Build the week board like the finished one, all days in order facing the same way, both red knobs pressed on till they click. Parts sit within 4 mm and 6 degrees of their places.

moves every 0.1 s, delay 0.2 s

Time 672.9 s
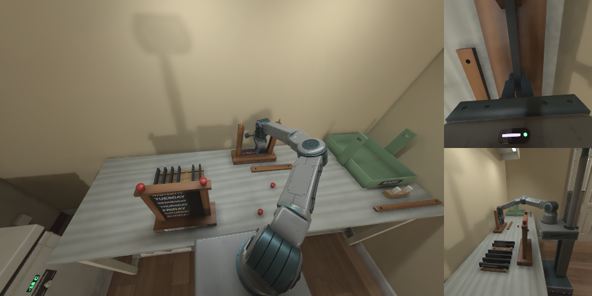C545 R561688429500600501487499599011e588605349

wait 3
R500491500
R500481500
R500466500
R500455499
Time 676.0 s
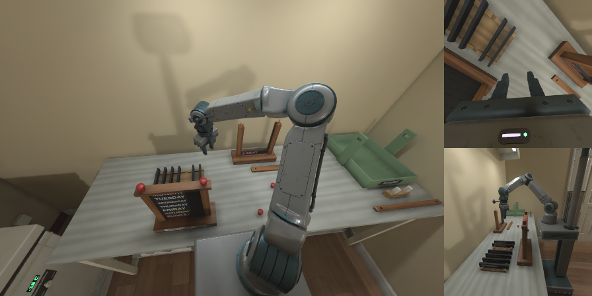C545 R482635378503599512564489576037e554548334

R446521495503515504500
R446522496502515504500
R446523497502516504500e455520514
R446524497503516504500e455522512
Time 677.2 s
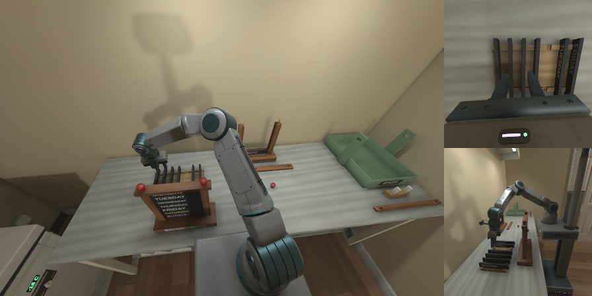C545 R418665372498598520598498520037e498572345

R499505500500501501500
hold
hold
hold
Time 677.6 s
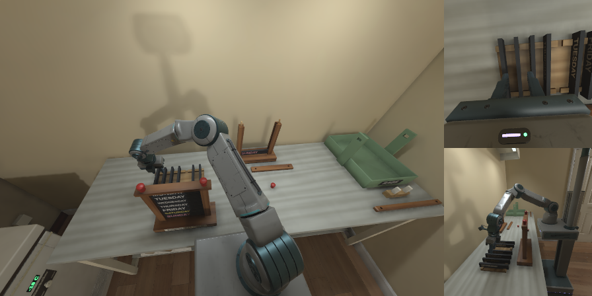C545 R413670372498598520599499514037e493576345

R500506500
R500514500
R500526500
R500535501
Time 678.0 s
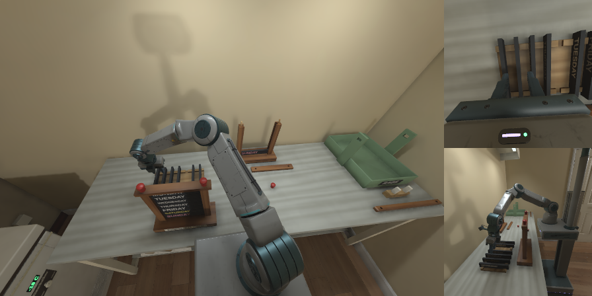C545 R413671372497598520599500514037e493576345

R500539501
R500536501
R500528500
R500521499
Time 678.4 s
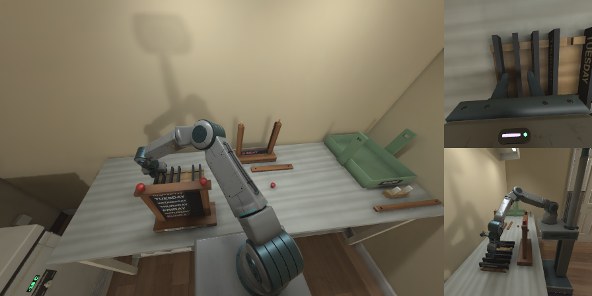C545 R413684372497598520599500514037e490583347

R501513500
R500507500
R500503500
hold
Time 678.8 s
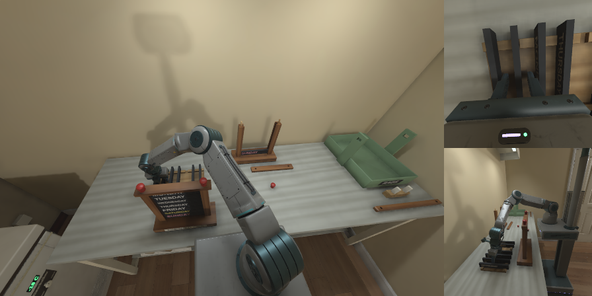C545 R413693372497598520599500514037e488589347

hold
hold
R500499500501500500463
hold
R500500500500500500500
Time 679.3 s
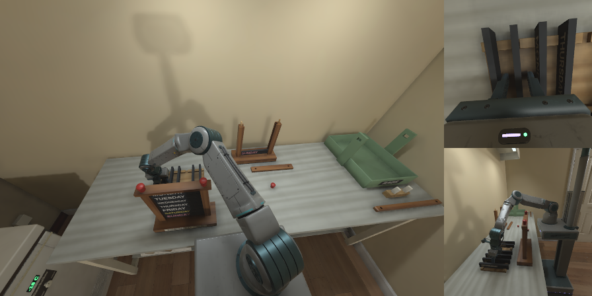C545 R413694372497598520599500514037e488589347

hold
hold
R501500500
hold
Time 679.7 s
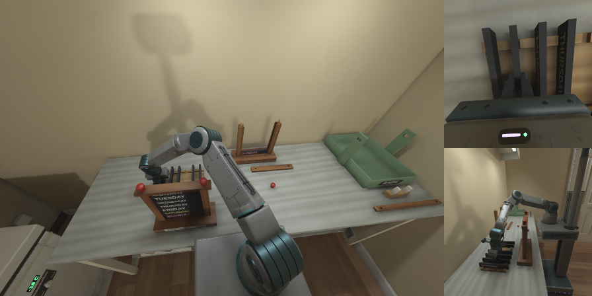C545 R413694372497598521599500514011e487589347

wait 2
R500495500
R500489500
R500478500
R502470501500499500500
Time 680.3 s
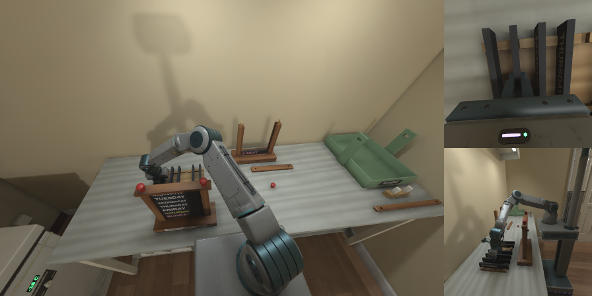C545 R413693372497598521599500514011e488589347

R506463502499496500500
R512459504499493499500
R521456507498488498500
R530456509498485498500
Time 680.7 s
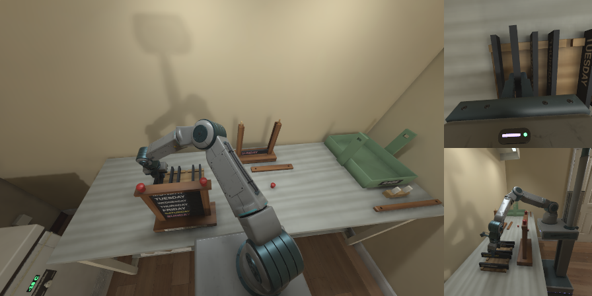C545 R415680373496598520598500518011e491582347

R536457512498484498500
R539459513497484498500e545479504
R540460513497483498500
R541462514497483498500
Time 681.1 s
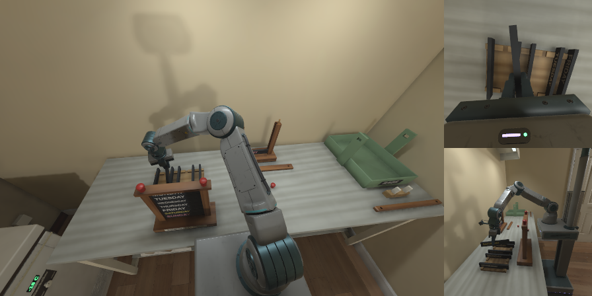C545 R427663377496598517593498537011e505570347

R542462514497484498500
R543463515497484498500
R544465516498484499500
R545466516498484499500
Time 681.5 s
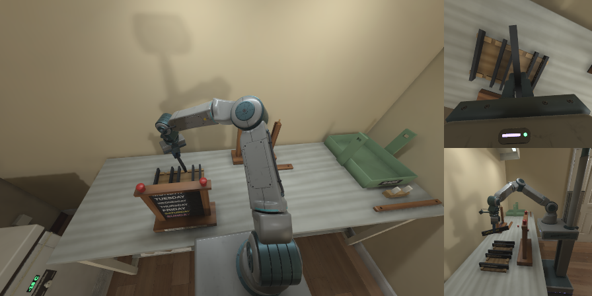C545 R444647383495599512581497558011e523563348

R545467515498484499500
R545468516498484499500
R546470517498485499500
R548471518498485500500e535501495
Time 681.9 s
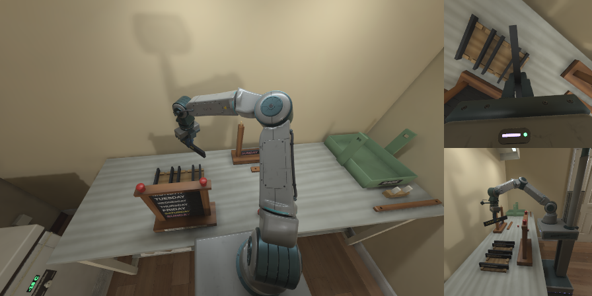C545 R462633389494599508566498575011e540558345

R548473518498485500500e534503495
R549474518499485500500e531504494
R549476518499485500500e528504493
R550477518499485501500
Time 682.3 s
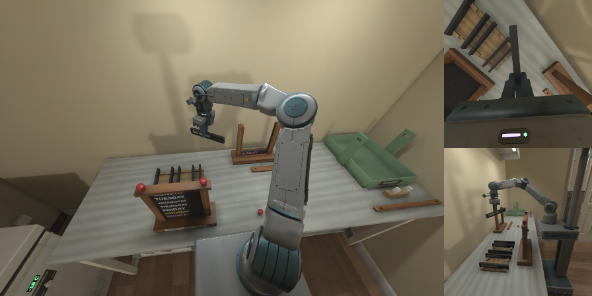C545 R481622397493600505548500587011e554558342

R551479519499486501500
R551481520499486501500
R551483520500486501500
R551486521500486501500
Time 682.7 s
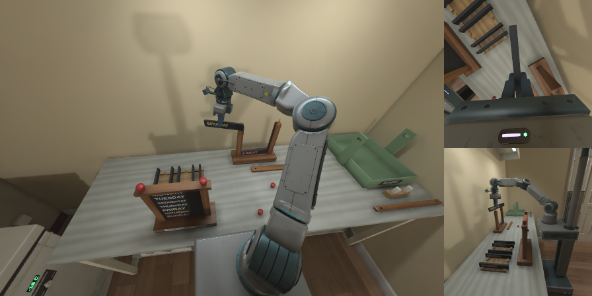C545 R501612405491600502529501596011e565559340

R553488521501486501500
R553490522501486501500
R553494522501486501500
R552498522501486501500
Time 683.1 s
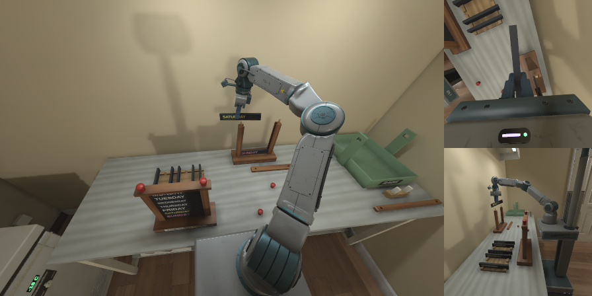C545 R523606414489599500510501600011e573563340

R550505522501488501500
R546511520501490501500
R535517516501493500500
R523518511
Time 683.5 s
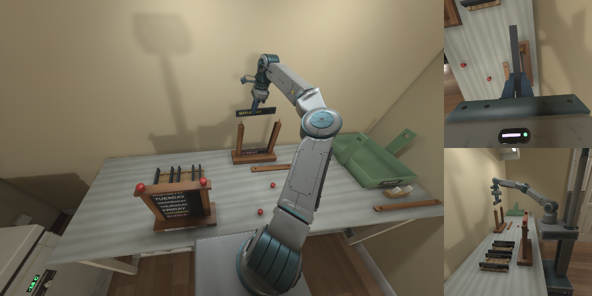C545 R543606423487599499492500600011e576569342

R511513505
R504508502
hold
R500501500
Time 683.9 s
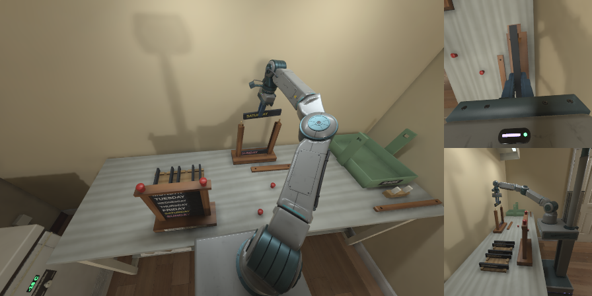C545 R552612427487599499487499599011e577575345

R500500500500499500500
hold
R499500500500500500500
hold
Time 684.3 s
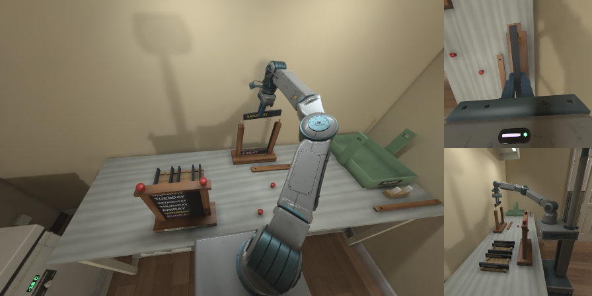C545 R552613428487599499486499599011e578575345

R500499499
R500500499
R500507499
R500514500
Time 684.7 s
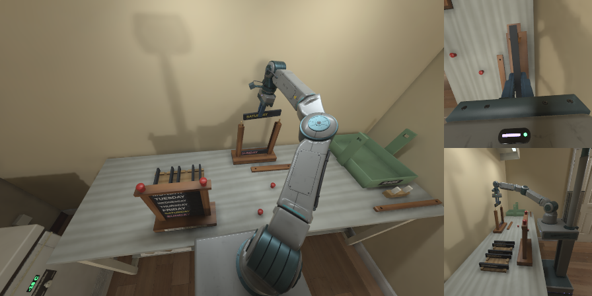C545 R552613427487599499487499599011e578575345

R500519500
R500519500
R500516499
R500512499
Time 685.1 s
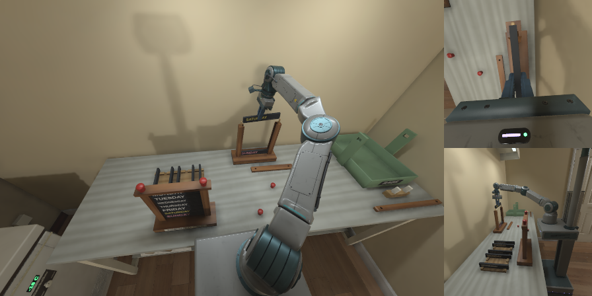C545 R552619427487599499487499599011e580577344

R499510500
R497509500
R497510500500500501500
R499511499500500502500
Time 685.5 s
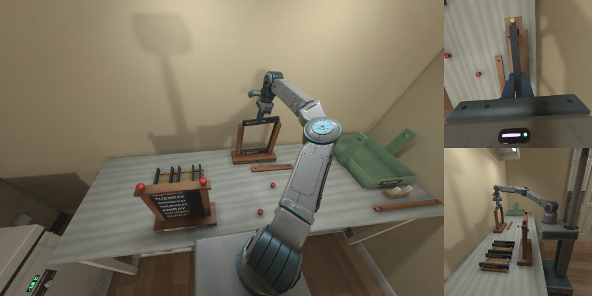C545 R552624427487599499487499599011e582579344

R501516500499500504500
R502520500499500506500
R502528501
R502534500500500502500
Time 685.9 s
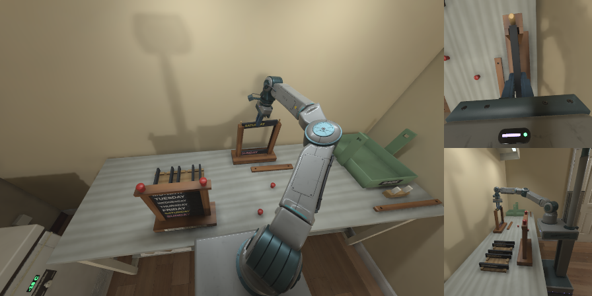C545 R551630427483599498487500599011e584581344

R500538500500500501500
R500540500
R500540499e508522503
R500539500
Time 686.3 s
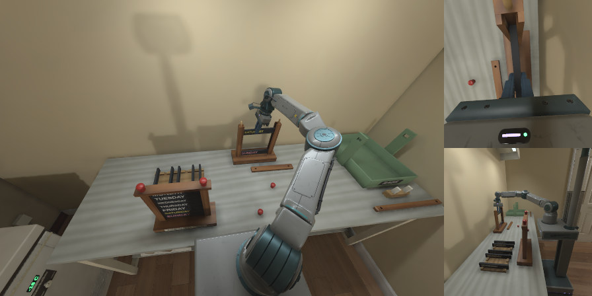C545 R552644427480598498487500599011e588588344

R499539500
R500540500
R500540499
R500538500
